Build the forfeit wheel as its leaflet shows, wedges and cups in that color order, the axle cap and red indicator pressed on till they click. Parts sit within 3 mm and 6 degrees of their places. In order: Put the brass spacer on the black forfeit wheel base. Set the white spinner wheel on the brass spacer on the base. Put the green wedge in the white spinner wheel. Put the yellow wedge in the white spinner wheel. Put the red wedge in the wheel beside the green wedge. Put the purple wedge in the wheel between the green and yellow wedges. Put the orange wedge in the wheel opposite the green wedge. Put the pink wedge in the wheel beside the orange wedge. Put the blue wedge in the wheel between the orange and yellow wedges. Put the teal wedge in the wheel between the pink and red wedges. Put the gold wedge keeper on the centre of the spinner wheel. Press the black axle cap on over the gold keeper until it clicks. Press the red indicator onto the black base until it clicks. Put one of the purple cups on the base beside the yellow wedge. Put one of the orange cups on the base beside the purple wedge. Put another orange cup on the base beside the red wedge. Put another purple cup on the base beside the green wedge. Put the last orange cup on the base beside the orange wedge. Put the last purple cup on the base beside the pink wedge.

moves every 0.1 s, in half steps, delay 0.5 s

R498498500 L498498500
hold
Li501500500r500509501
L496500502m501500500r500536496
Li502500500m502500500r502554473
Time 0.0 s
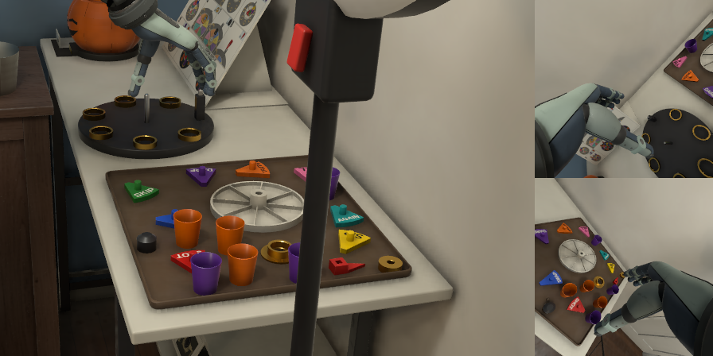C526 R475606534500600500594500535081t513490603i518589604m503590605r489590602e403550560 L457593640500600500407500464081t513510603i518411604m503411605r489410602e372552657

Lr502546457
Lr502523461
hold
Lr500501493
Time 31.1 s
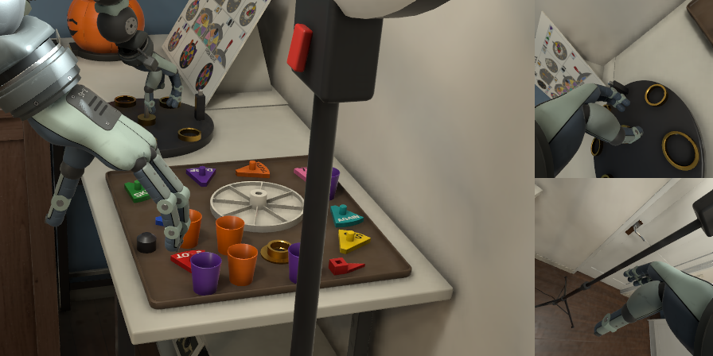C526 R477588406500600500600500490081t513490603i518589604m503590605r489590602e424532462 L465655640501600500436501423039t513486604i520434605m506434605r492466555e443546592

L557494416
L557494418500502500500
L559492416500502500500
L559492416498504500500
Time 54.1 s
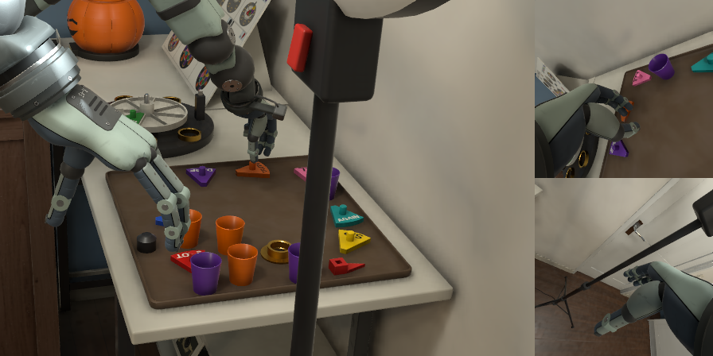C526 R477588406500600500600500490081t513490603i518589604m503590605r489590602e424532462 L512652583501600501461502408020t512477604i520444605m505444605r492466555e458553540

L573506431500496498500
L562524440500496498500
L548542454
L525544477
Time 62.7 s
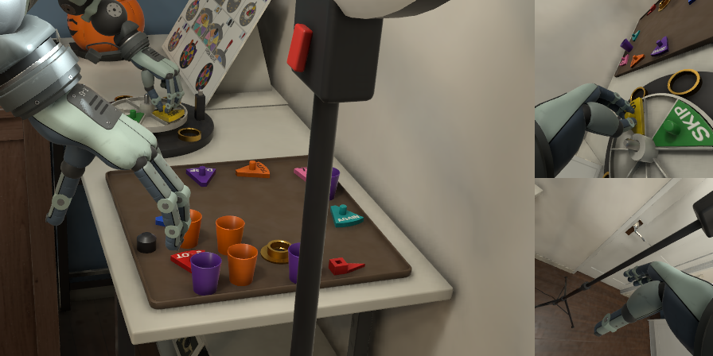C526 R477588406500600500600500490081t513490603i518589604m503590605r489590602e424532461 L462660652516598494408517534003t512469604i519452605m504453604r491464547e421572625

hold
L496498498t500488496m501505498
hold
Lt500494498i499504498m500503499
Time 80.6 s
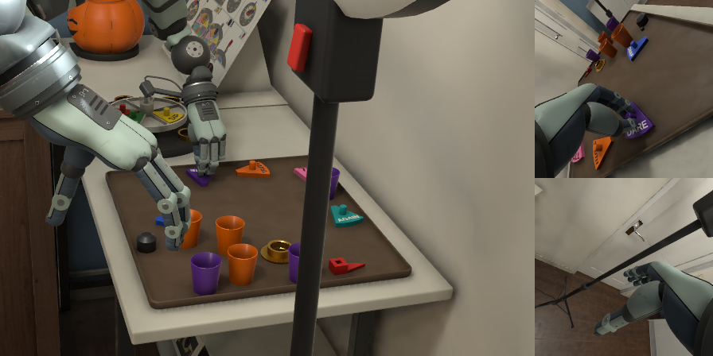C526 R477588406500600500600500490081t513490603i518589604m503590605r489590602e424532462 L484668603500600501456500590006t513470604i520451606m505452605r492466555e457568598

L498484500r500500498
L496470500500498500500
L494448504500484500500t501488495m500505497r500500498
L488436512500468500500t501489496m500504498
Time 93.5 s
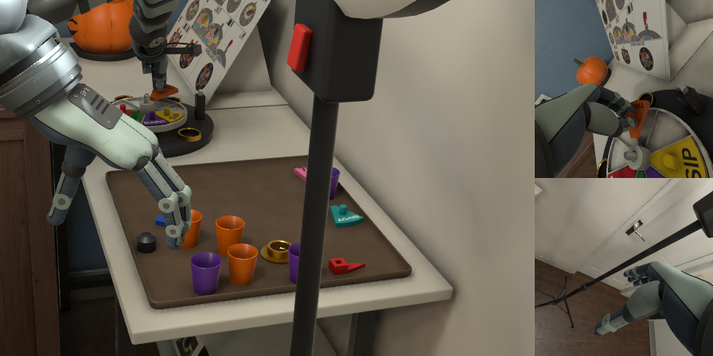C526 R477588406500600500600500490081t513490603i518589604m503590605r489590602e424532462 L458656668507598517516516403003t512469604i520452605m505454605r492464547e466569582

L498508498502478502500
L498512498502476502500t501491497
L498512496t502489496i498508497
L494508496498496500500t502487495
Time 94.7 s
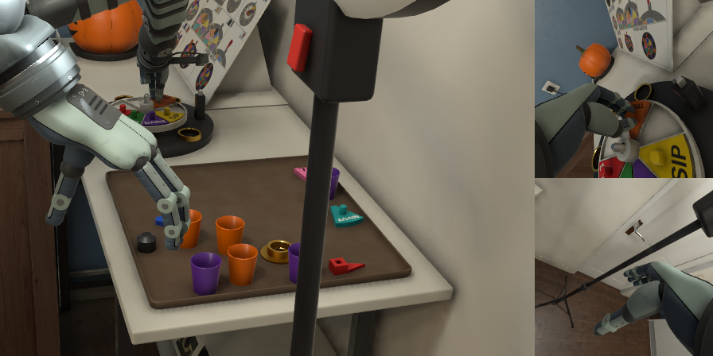C526 R477588406500600500600500490081t513490603i518589604m503590605r489590602e424532462 L458660666502599514528512405003t512469604i520452605m505454605r492464547e467571582

hold
Lt502490497i498508497
Lm500503499
hold
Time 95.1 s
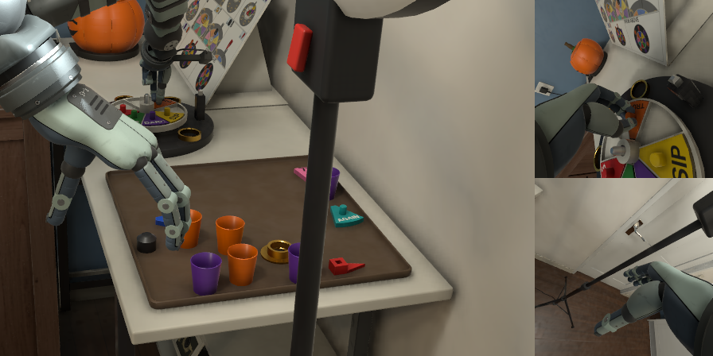C526 R477588406500600500600500490081t513490603i518589604m503590605r489590602e424532462 L458661667498600504525505403003t512469604i520452605m505454605r492464547e465571585

Lt501495498i499504498m500501499
Lt500500499i501500500m500500499
Lt500501500i500499500m500499500
Lm500499500
Lt500501500i499499500m500499500
Li500499500m500498500
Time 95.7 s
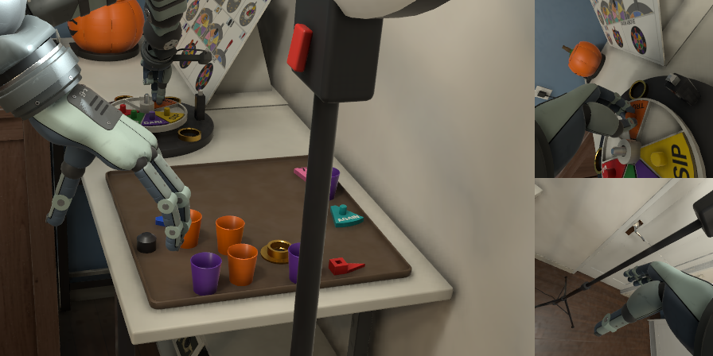C526 R477588406500600500600500490081t513490603i518589604m503590605r489590602e424532462 L458661667498600504523505403004t512469604i520452605m505454605r492464547e465571585

Lt500505500i500496500m500495500
Lt500505500i500496499m500495500
Lt500505500i500497500
Lt500504500i500499500m500499500
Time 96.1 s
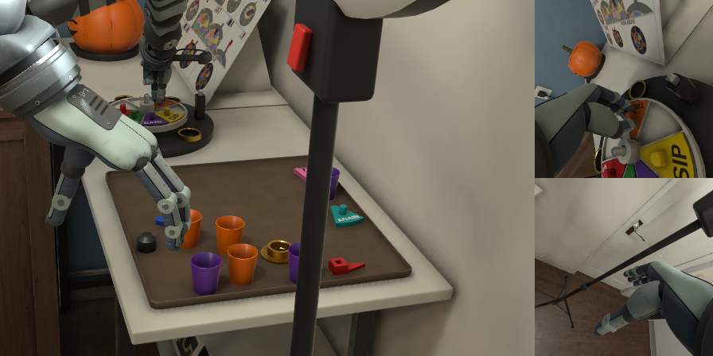C526 R477588406500600500600500490081t513490603i518589604m503590605r489590602e424532462 L458661667498600504523505403008t512471604i520450606m505452605r492464547e465571585

L498492498
L498478498t500501500m500501500
L506456492500504498500t500499500m500499500r500501503
L521434483500508500500t500498501r500501504
L543436466500516500500t501500501i500498500m500496501r500500505
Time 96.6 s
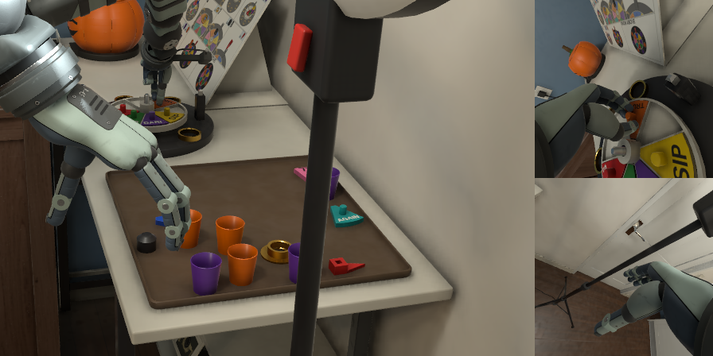C526 R477588406500600500600500490081t513490603i518589604m503590605r489590602e424532462 L458661667498600504523505403016t512475604i520446605m505448605r492464547e465571585

L564462447498526500500r500501505
L581490435498532500500m500498500r500501504
L587502433498534500500t500501500r500501504e514502443
L585506433498534500500e514506445
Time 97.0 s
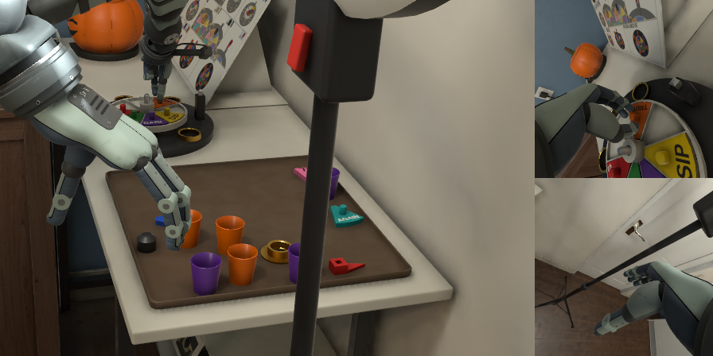C526 R477588407500600500600500490081t513490603i518589604m503590605r489590602e424532462 L459655666498600504521504402017t512476604i520446605m505448605r492465548e464565582

L585504431498534500500e510506450
L585504431498534498500e506506456
L585504431496534498500e506508460
L585506433496532500500e505510464
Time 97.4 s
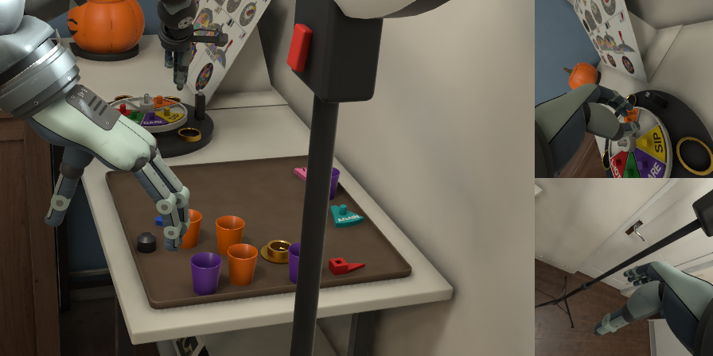C526 R477588406500600500600500490081t513490603i518589604m503590605r489590602e424532462 L474649654499600504502504400019t513476605i520444606m505445605r492466554e465561570

L587504433498532500500
L585506433498534498500
L585506433498534498500
L585506433498534498500
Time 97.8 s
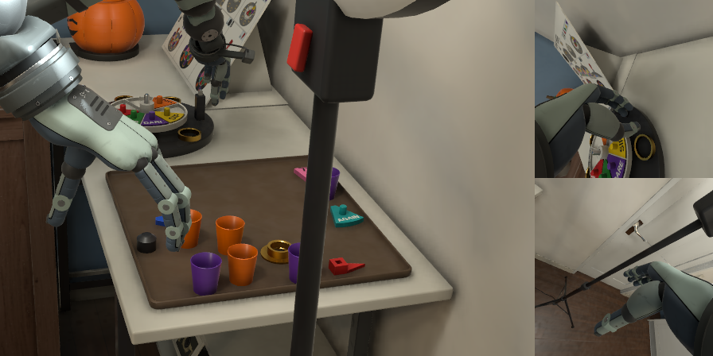C526 R477588406500600500600500490081t513490603i518589604m503590605r489590602e424532462 L492650640500600503477502403020t513477605i520444606m505445605r492466556e467562560

L585504433498534498500
L576516439498532498500
L562536450500526498500
L543546468500516498500
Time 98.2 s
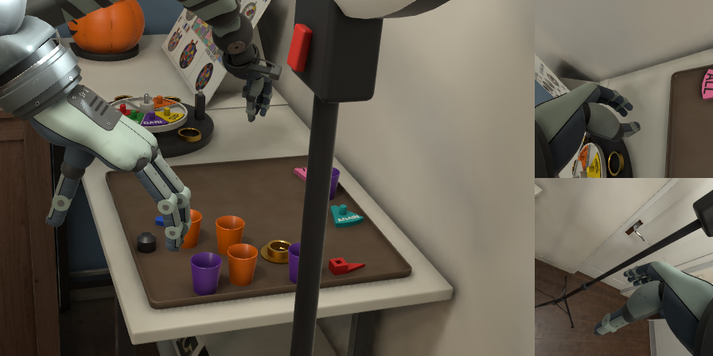C526 R477588406500600500600500490081t513490603i518589604m503590605r489590602e424532462 L511651625500600501454501411020t513477605i520444606m505445605r492466556e468564554

L521542485500508500500
L502528498
L496512500
hold
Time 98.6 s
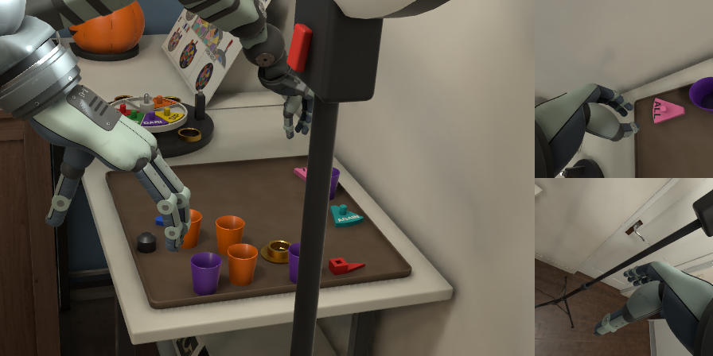C526 R477588406500600500600500490081t513490603i518589604m503590605r489590602e424532462 L530656611501600500433501426020t513477605i520444606m505445605r492466556e470569552

hold
hold
L500506500
L500512502498500498500
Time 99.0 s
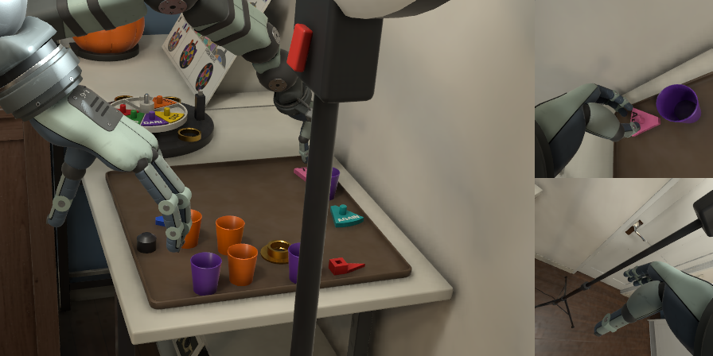C526 R477588406500600500600500490081t513490603i518589604m503590605r489590602e424532462 L533662609501600500430500428020t513477605i520444606m505445605r492466556e472574553

L498518502e506518502
L498518500t500498500i500502500m500501500e506520498
L498516500t500495500i500506500m500504500
L498514500t500495500
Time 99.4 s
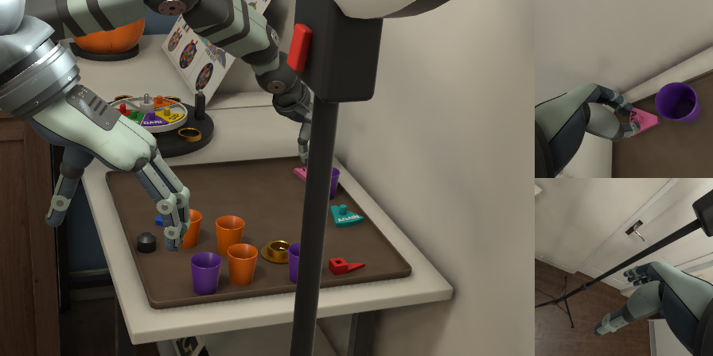C526 R477588406500600500600500490081t513490603i518589604m503590605r489590602e424532462 L533663609501600500430501428020t513477605i520444606m505445605r492466556e472575553

L498508500t500495500i500506500m500504500
Lt500495500i500504500m500505500
Lt500498500i500502500m500502500
Lt500495498i499504499m500502499r500500499
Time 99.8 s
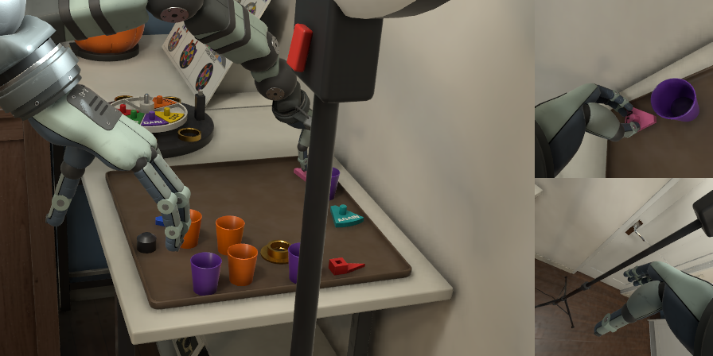C526 R477588406500600500600500490081t513490603i518589604m503590605r489590602e424532462 L533666609501600499430500428019t513476605i520445606m505445605r492466556e473578553

Lt501489496i499506498m500504498r500500497
Lt501485494i498508497m500506497
Lm500506497
Lm499507497r500500498
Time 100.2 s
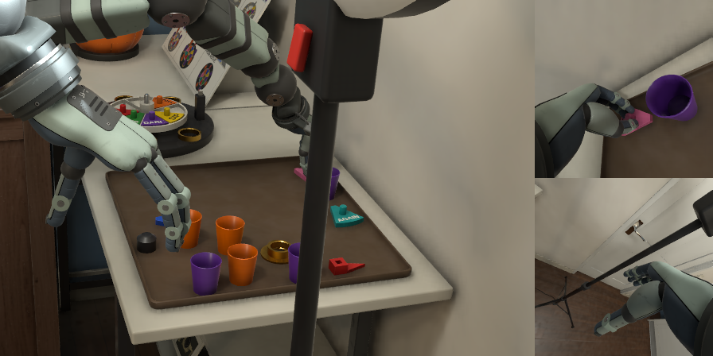C526 R477588406500600500600500490081t513490603i518589604m503590605r489590602e424532462 L533668609502600499430501428007t513471605i520452606m505450605r492466556e473579553

Li499507497r500500498
Lr500500498
L498496500m500507497r500500498
L498484500
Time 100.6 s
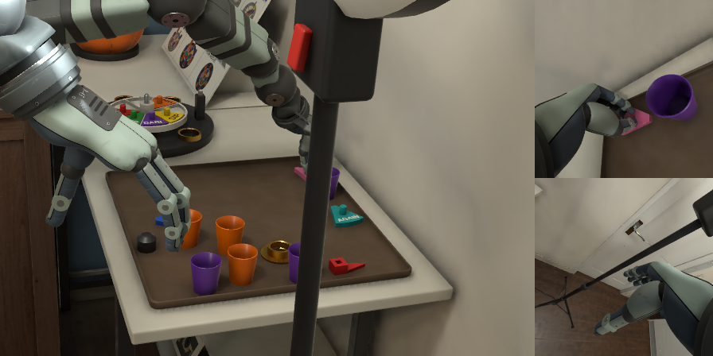C526 R477588406500600500600500490081t513490603i518589604m503590605r489590602e424532462 L533668609501600499430501428004t513468604i520453605m505451605r492466553e473579553

L494470502r500500498
L482448511
L463436523500498500500
L438448540502496500500r500499498
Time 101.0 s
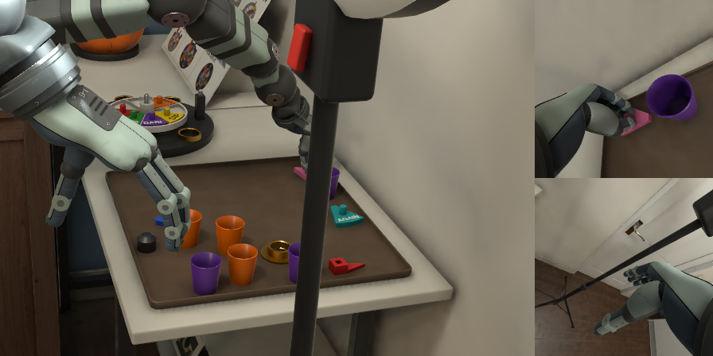C526 R477588406500600500600500490081t513490603i518589604m503590605r489590602e424532462 L533668609501600499430501428003t513468603i520454605m504451605r492466551e473578553

L420470553506494502500
L412482561506492502500
L410486560506492502500e493484516
L408486560506494502500r500499500e495488522
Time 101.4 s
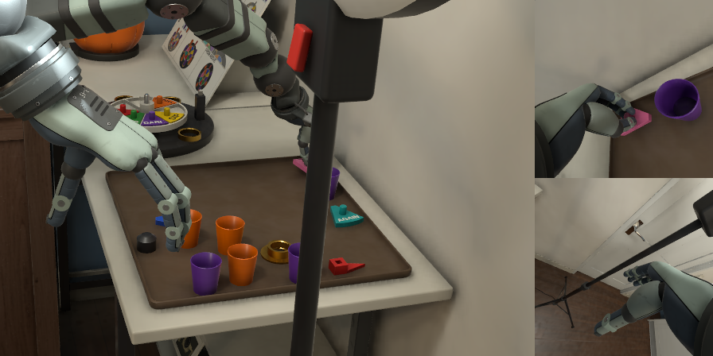C526 R477588406500600500600500490081t513490603i518589604m503590605r489590602e424532462 L531660611502600499431501428003t513468603i520454605m505451605r492466549e471571553

L410486558506494502500
L410484560504494502500
L410486560504494502500
L410486560506492500500
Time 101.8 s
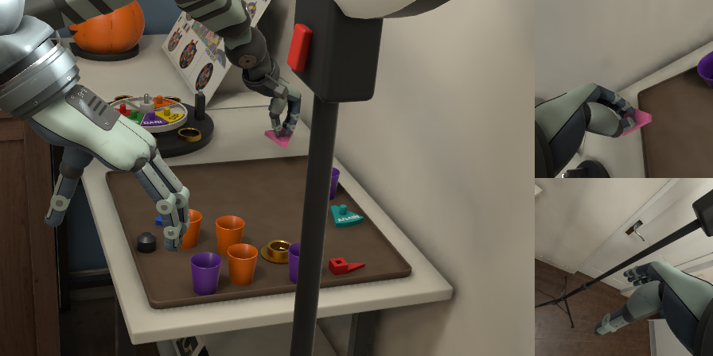C526 R477588406500600500600500490081t513490603i518589604m503590605r489590602e424532462 L514654622501600503434503425003t513468603i520454605m505451605r492465547e468565555

L410486560506492500500
L410486558506494500500
L410486558506494502500e484494555
L410486558506492502500e480496557
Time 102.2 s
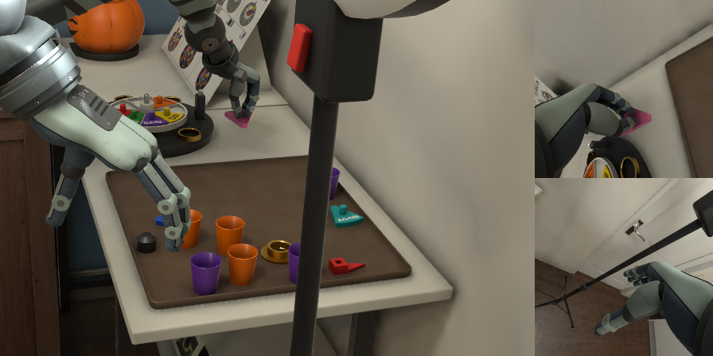C526 R477588406500600500600500490081t513490603i518589604m503590605r489590602e424532462 L493651637499600507438505422003t513468603i520454605m505451605r492464547e466561563

L410486560506492500500e476494561
L410488560506494500500e471496565
L414492559506494500500
L428520545504496500500
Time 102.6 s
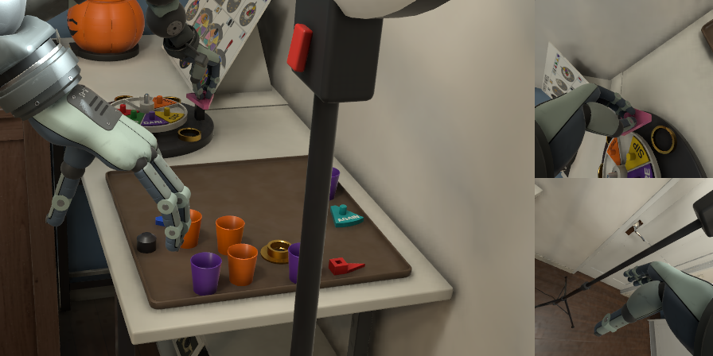C526 R477588406500600500600500490081t513490603i518589604m503590605r489590602e424532462 L476649648498599511441508419003t513468603i520454605m505451605r492464547e462558575

L449548530502496500500
L473552515
L490538504
L498518498
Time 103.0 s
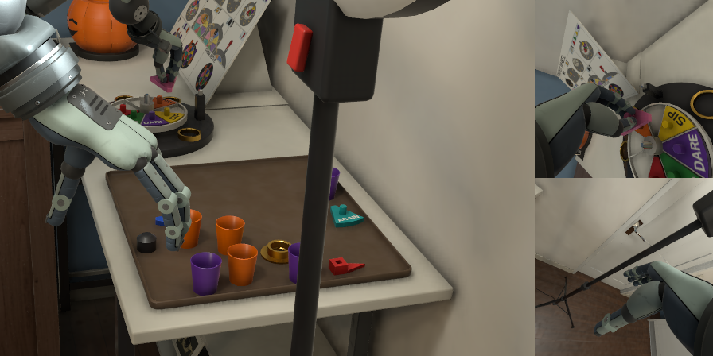C526 R477588406500600500600500490081t513490603i518589604m503590605r489590602e424532462 L458646662497599515445511417003t513468603i520454605m505451605r492464547e456557589

Lt501488496m500508496
hold
hold
L496506496508502496500
